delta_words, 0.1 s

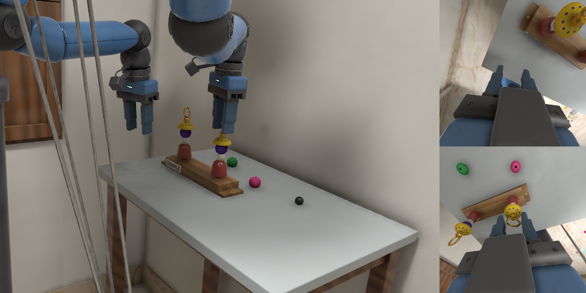R 30 255 1036, 0 100 0, 48 0 -88, 36. L -177 291 1100, 7 99 10, 85 0 -53, 41. Base. Camera 411, 2 28 96, 100 -9 0

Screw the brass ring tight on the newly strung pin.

R right 0 ccw 27 close 36 L right 0 B500500500
